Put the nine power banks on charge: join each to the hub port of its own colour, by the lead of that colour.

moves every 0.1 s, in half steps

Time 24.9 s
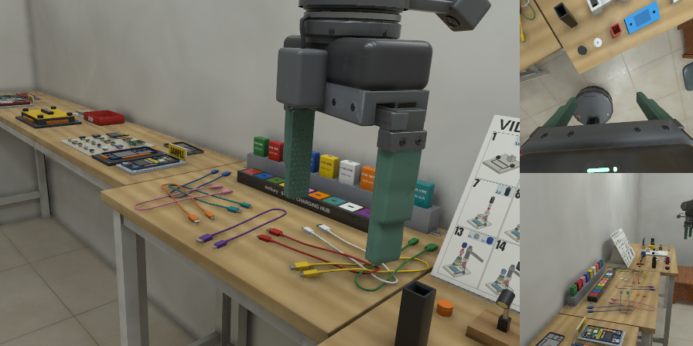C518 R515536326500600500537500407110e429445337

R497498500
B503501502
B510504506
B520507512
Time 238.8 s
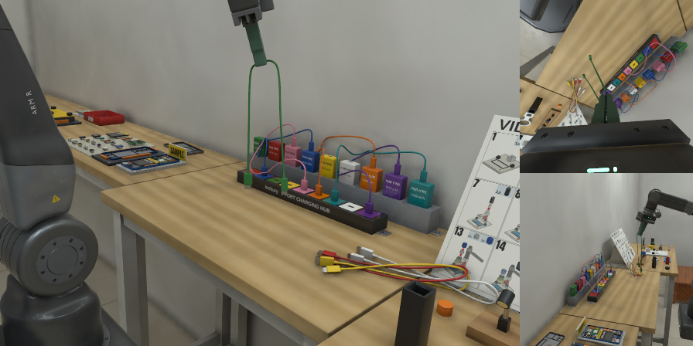C518 R501516459527594519494482598002e412476394

R441526533481432497500
R441542536486438498500
R443558543490448499500
R443568548493458499500
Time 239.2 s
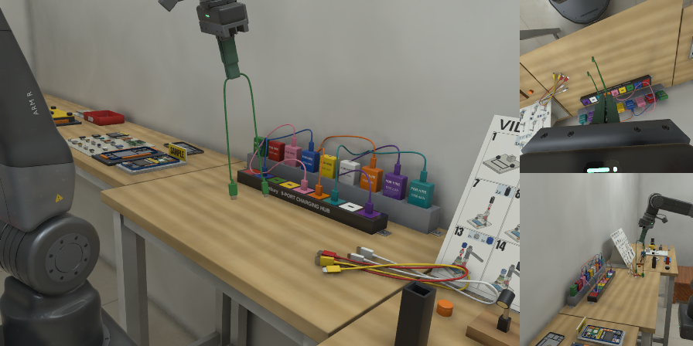C518 R488524467520596519450494586002e412476390

R445568555499468499500
R447564562504476498500
R448558569508486500500
R449554578511492499500
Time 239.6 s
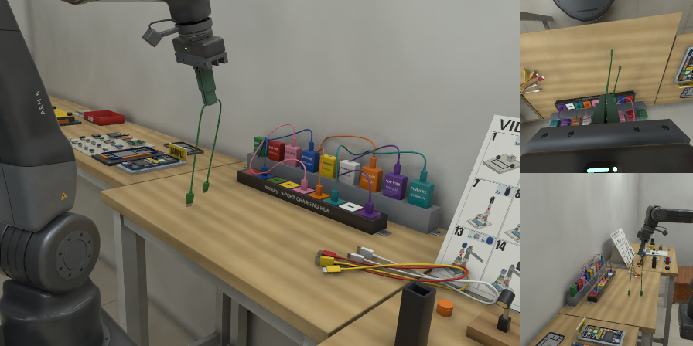C518 R476539480518596523434494575002e416476389

R449554586511494499500
R450560595510492501500
R450574597504490504500
R450588597493486507500
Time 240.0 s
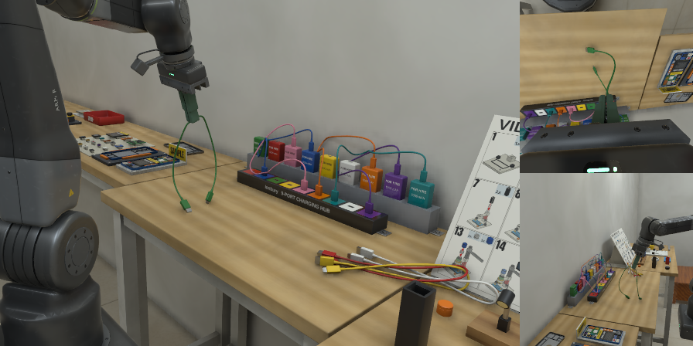C518 R465552500516594529429490570002e421475400

R450598595482482511500
R449606592472480513500
R453608582467478513500
R460606571468478512500
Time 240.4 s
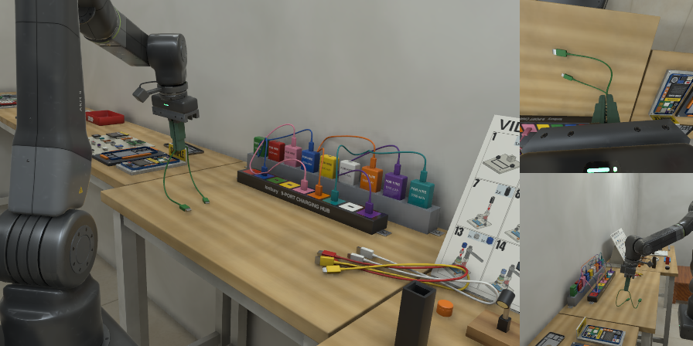C518 R454575519505599512420497560002e426478432

R466596561476482508500
R472584552488486505500
R477562541496490502500
R482540532500494500500
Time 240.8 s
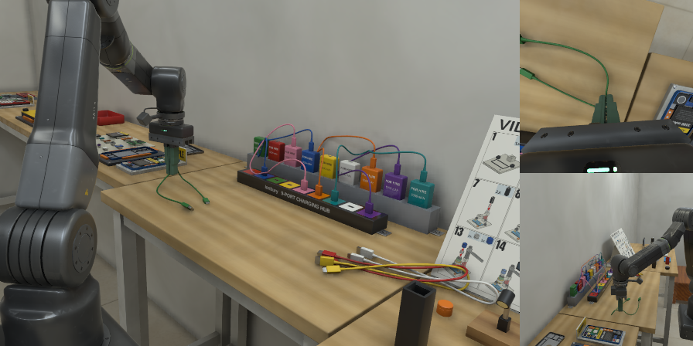C518 R447593531500600499414500550002e426486455

R490520520
R495508512
R497500506
hold
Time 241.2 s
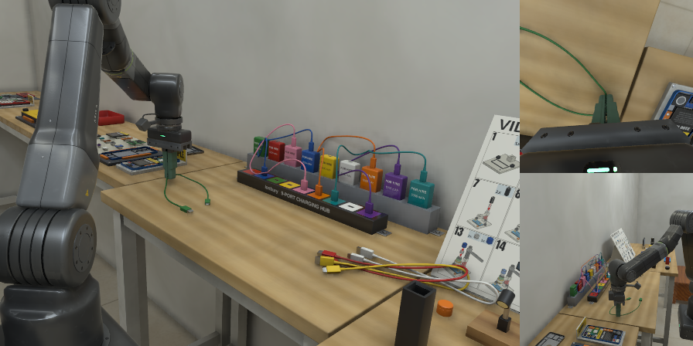C518 R446596535500600500413500549002e425489459

hold
hold
hold
hold
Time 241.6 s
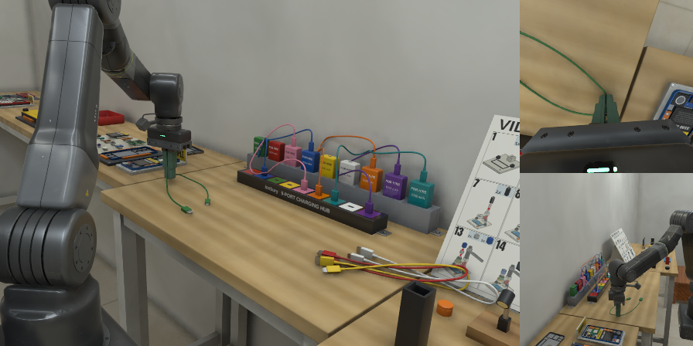C518 R446596535500600500413500549002e425489459

R503498494
hold
hold
hold
R500500497500500500525
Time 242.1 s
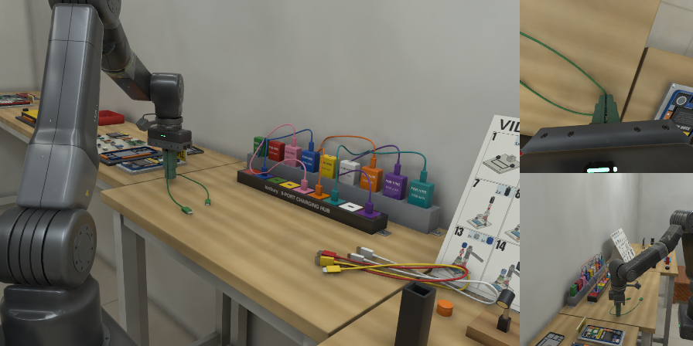C518 R446596534500600500413500550002e426488458

hold
hold
hold
R501496499
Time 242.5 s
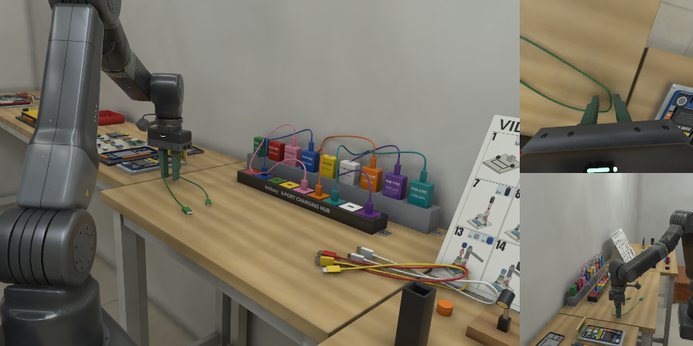C518 R446596534500600500413500550027e426488458

R501488499
R500478497
R500466497
R500458497500502500500
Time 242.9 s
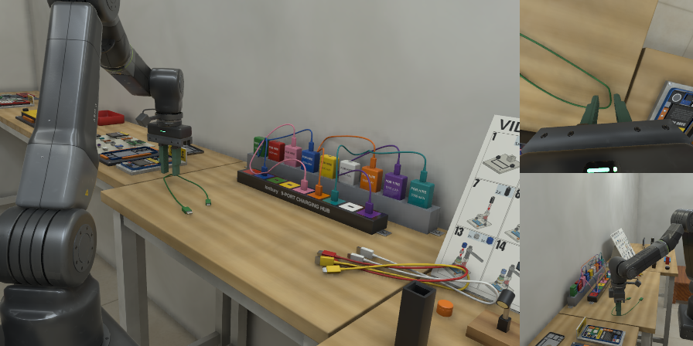C518 R446592534500600500413500550027e426487456

R505456494501510499500
R511460491501522499500
R515470486497536497500
R518480484493548496500
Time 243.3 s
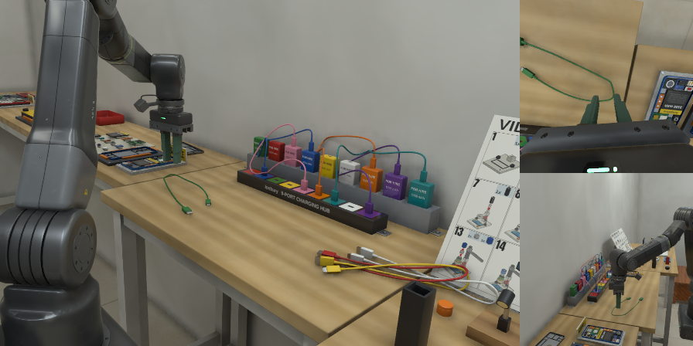C518 R448584533501600499422501563027e426485452

R520486481490554493500
R523490480490556493500
R523494480488556492500
R522494479487556491500
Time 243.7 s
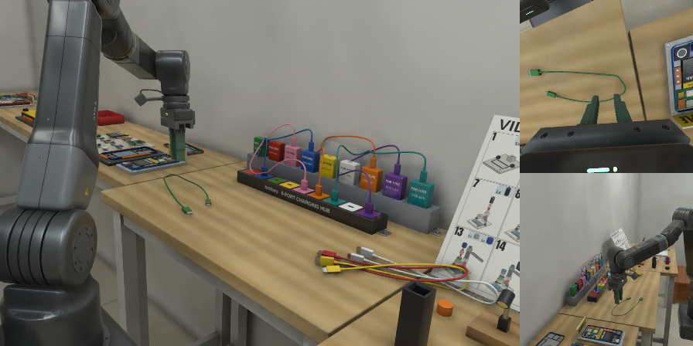C518 R453582529504599490454510588027e427486453

R520496478488556489500
R522496479489554488500
R523498478488554486500
R523498478486554485500
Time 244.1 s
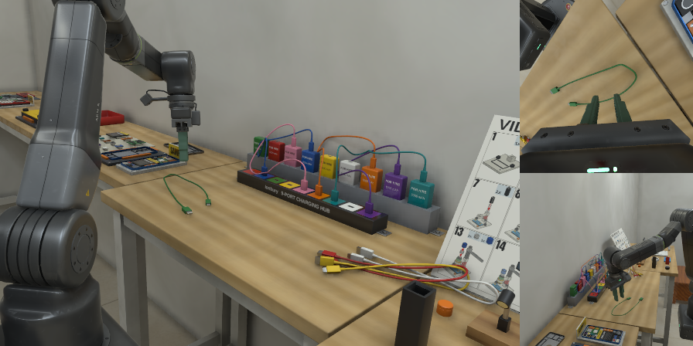C518 R457581525506598479495521598027e428487456

R520498478488554484500
R520500478488554484500
R520500478488554481500
R522500479486552479500
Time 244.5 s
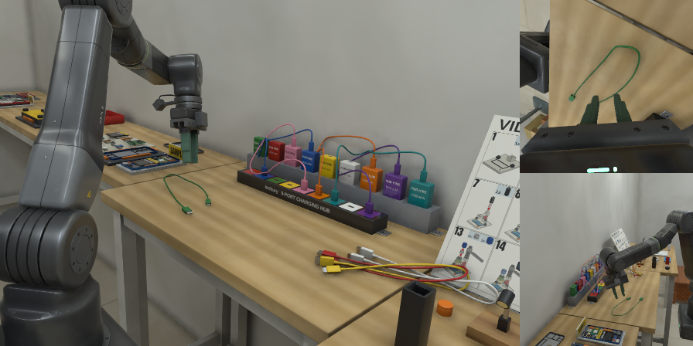C518 R462581520508594467537528589027e430489459

R520502478486552479500
R521502476488552478500
R521502476487550475500
R520504478486550474500
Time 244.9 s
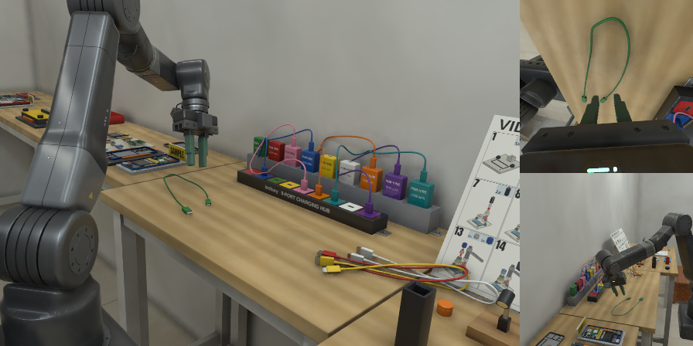C518 R466582516508589455572526564027e432492464

R520506478484548472500
R519506476484548472500
R519506476483546471500
R519508476483544471500
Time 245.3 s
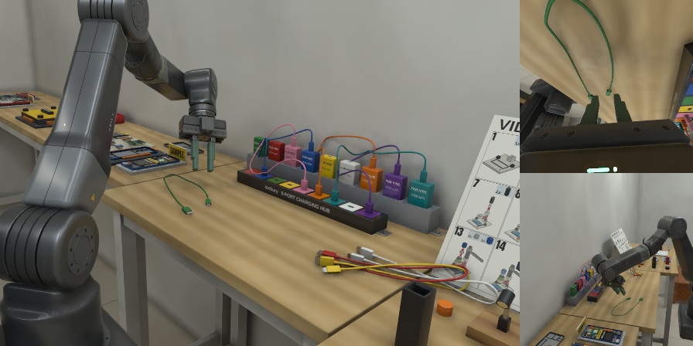C518 R471584512507581442594514531027e435496469

R516510477484538472500
R514512478486532477500
R510518480486520485500
R509524481488510495500
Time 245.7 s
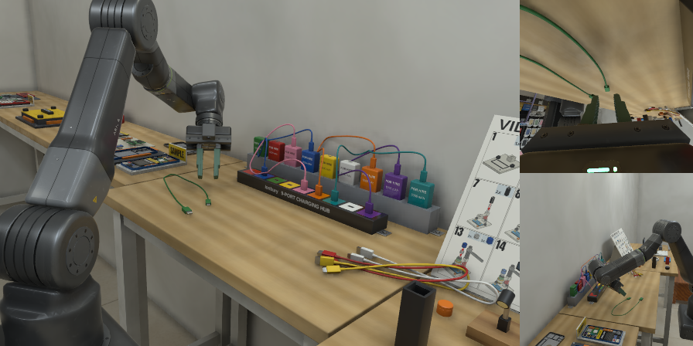C518 R474587507505573432600500508027e438500473

R504518487
R501510493
R500504497500500500500
R500502500
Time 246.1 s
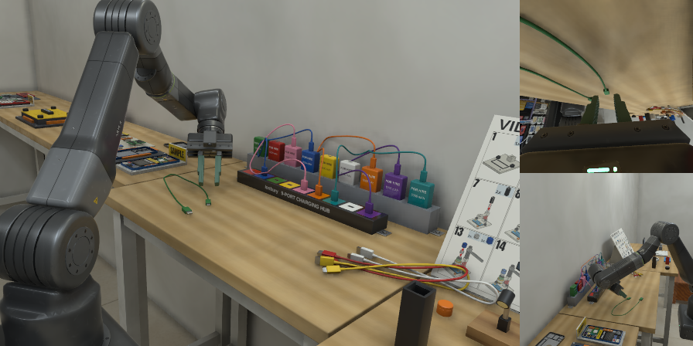C518 R474590506504571430600500506027e439502475

hold
R500500497
hold
hold
R500502482500496500500
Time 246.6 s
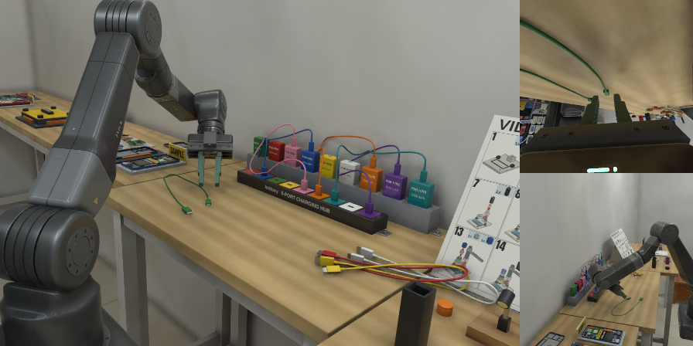C518 R474590506504571429600500506027e439502475

R501508466500494500500
R502512459500492500500
R502514459500492500500
R503514467
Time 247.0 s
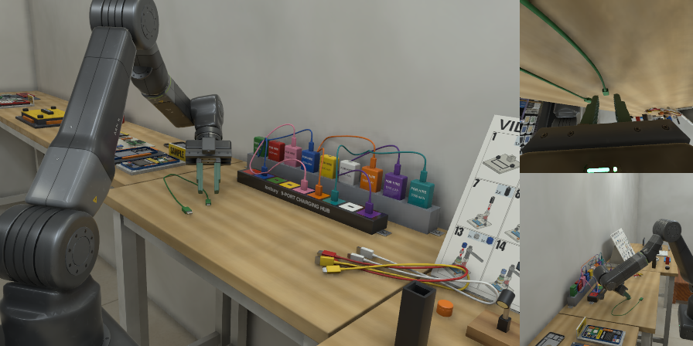C518 R475593499508571430599500511027e438499472

R502514477500496500500
R501512487
R498510496
R499510499
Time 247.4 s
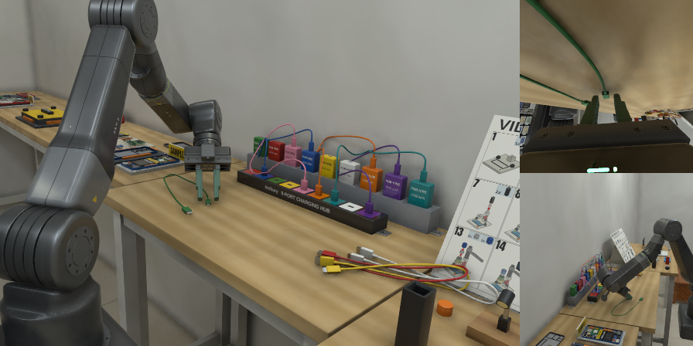C518 R475596496509570430599500513027e438498471

R500510497
hold
hold
R500502497501500501473
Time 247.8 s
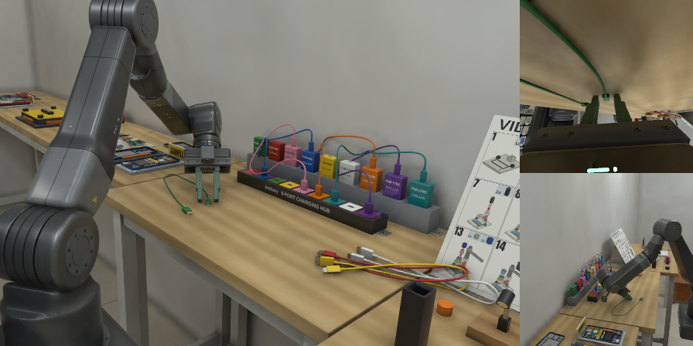C518 R475597496509570430599500513027e438499472

hold
R500500497
hold
R498500496500500500500
hold
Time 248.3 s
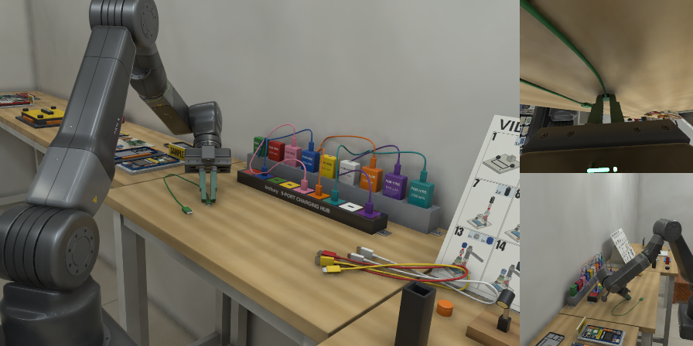C518 R475597496509571430599500513011e438499472

hold
hold
R500494497
R500486497
R500474497
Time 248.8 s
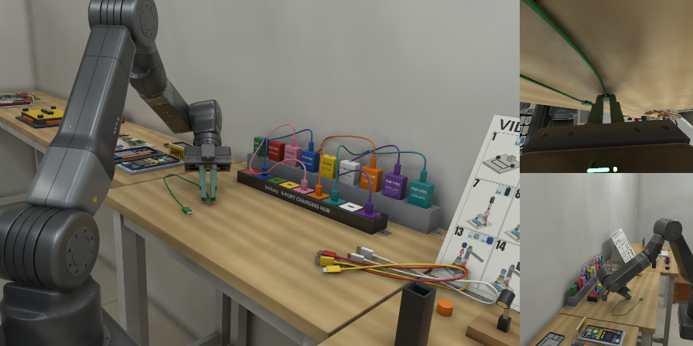C518 R475595496509571430599500513011e438498471

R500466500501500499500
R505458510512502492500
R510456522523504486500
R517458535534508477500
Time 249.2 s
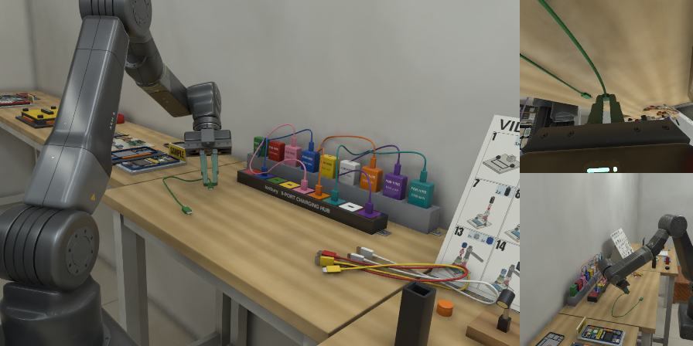C518 R477587499513578438599492510011e437494465

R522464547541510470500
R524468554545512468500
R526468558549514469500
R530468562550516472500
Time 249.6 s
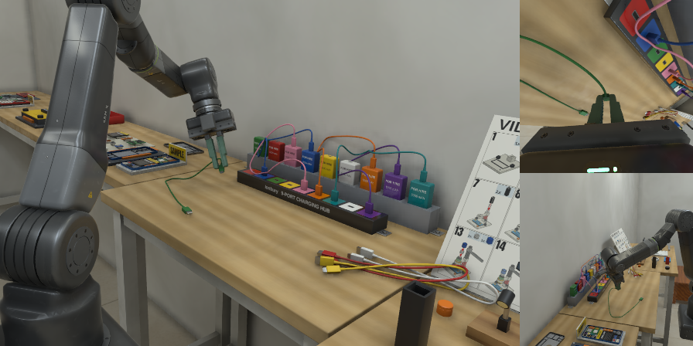C518 R482580512528590465594468493011e434488457

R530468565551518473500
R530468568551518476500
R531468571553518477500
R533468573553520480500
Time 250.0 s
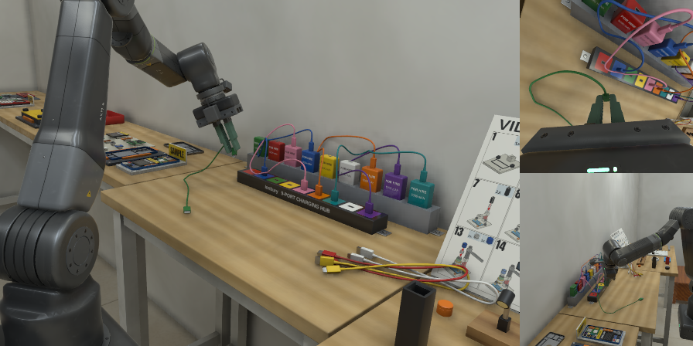C518 R489573527541591495585460466011e433485452

R534468576554520484500
R534468579556520489500
R534468579556520491500
R535470580556518494500
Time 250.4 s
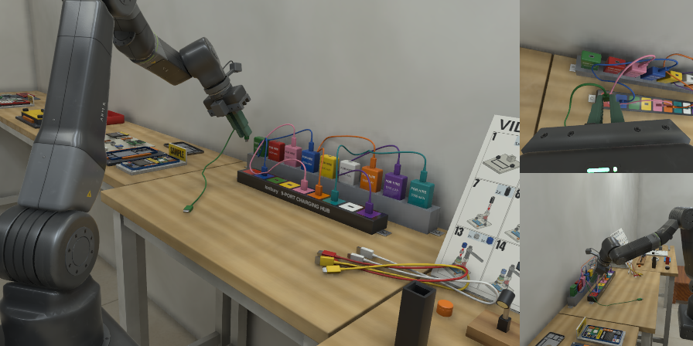C518 R496566545549584524575473439011e434485451

R537474582556516497500
R535480578552514502500
R533488568543512503500
R528500550527508503500
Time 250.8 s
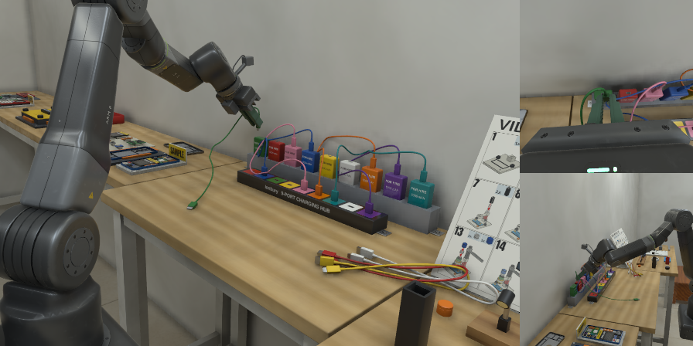C518 R504563561552572546568497427011e437488455

R520512534513504501500
R511512515
R503508503
R500502497
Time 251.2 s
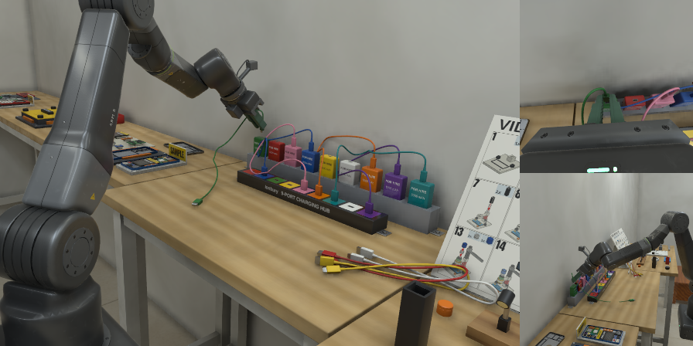C518 R505565564553571547567500426011e439490459

R500504497
hold
hold
hold
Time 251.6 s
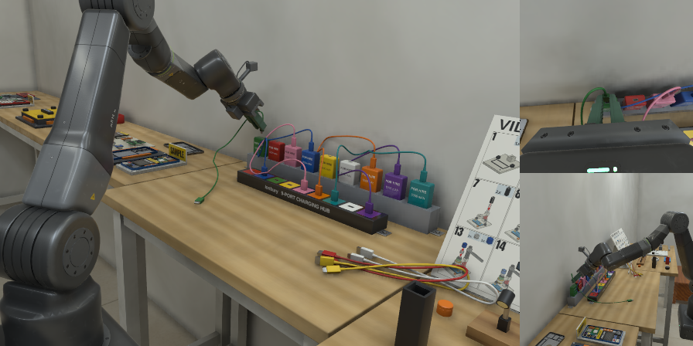C518 R506566564553571547567500426011e439491460

hold
hold
hold
R500506497
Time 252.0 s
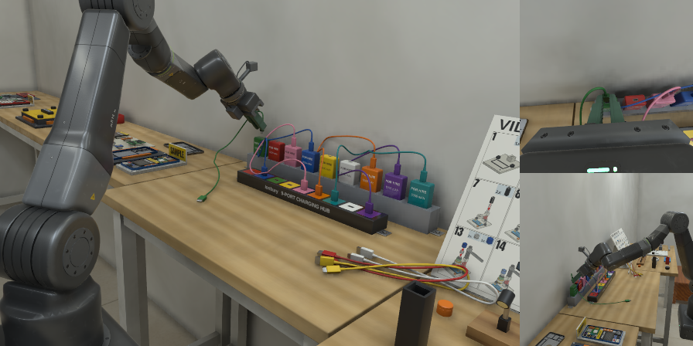C518 R506566564553571547567500426011e439491460

R501514496
R503514497
R500510497
R499508499
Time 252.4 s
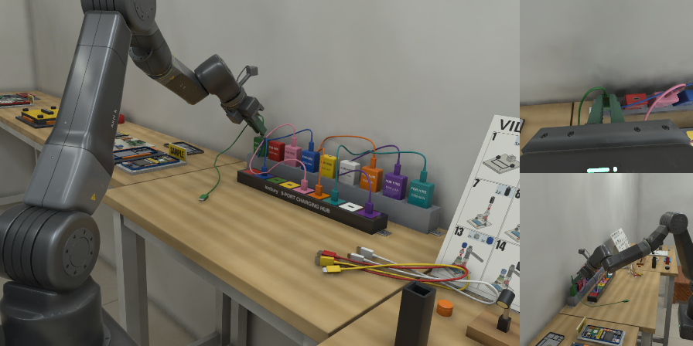C518 R506569564553570547567500426011e439491461

R500510497
R500514497
R498518496
R500522497
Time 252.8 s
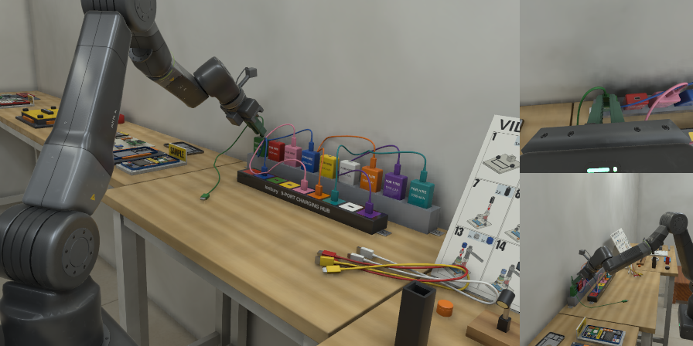C518 R506570564553569548567500426011e439491461

R500524497
R500530497
R500528497
R500530497496500504500
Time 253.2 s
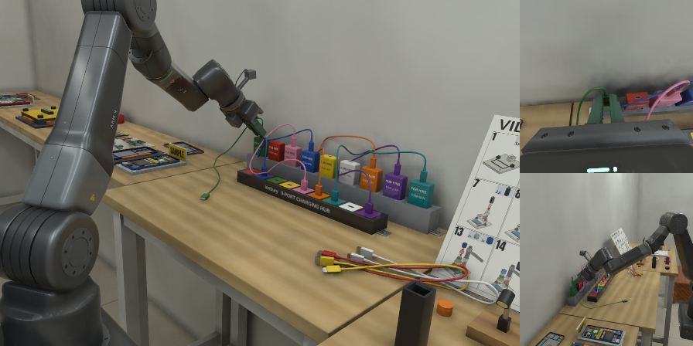C518 R506570564554568549567500426011e440492461

R500528497
R500516497
R500506497
R500502497
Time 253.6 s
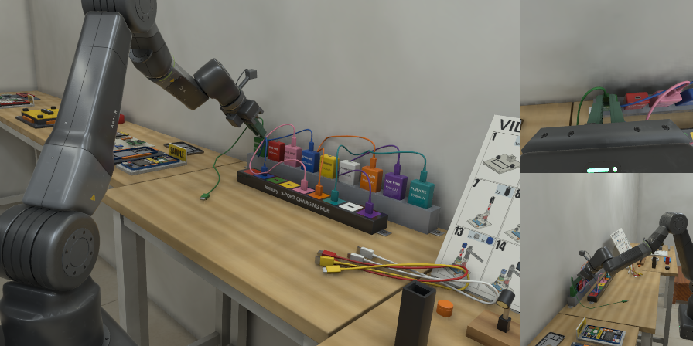C518 R506570564553570548567500426011e440492461

hold
hold
R500498497500500500500
hold
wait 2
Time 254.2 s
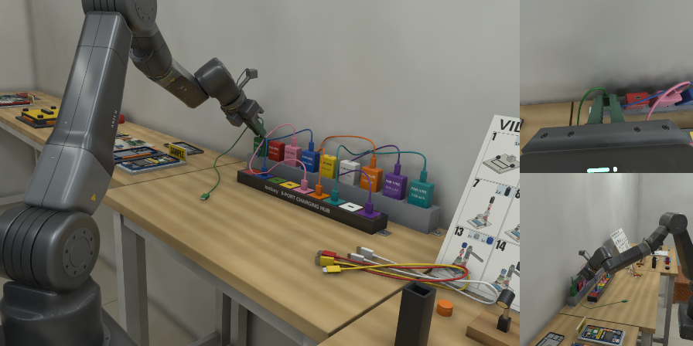C518 R506570564553570548567500426011e440492461

R500498497500500500519
hold
hold
hold
hold
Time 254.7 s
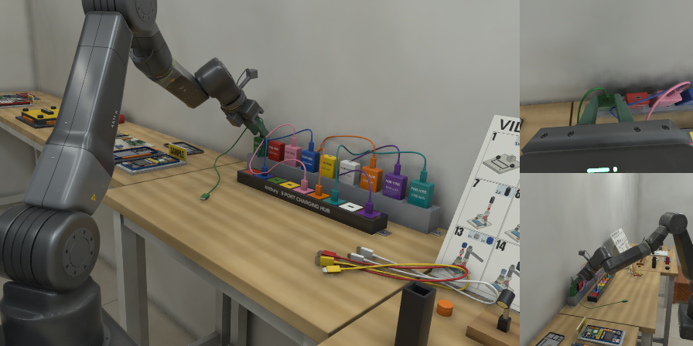C518 R506570564553570548567500426030e440492461

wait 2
R495494493
R489488488
R481476480499500501500
R473464473
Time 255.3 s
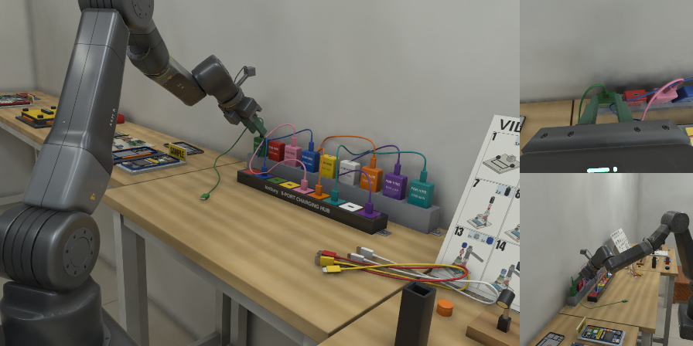C518 R504568562552571548567500426030e438490458

R466452466
R461448462
R459460453489498501500
R459482444475496501500
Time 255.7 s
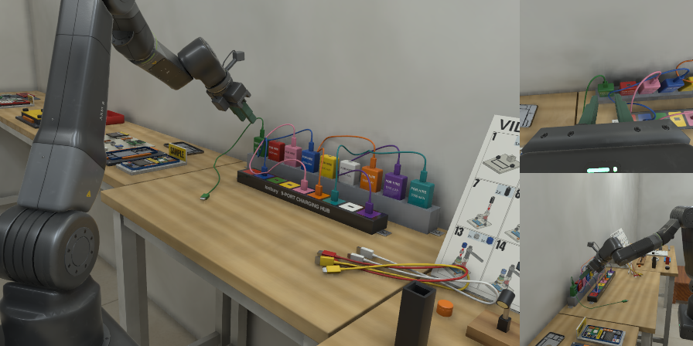C518 R496559554552572546568498427030e433484448

R463506442459496504500
R470524441449496508500
R473536443444494514500
R473538446444490520500
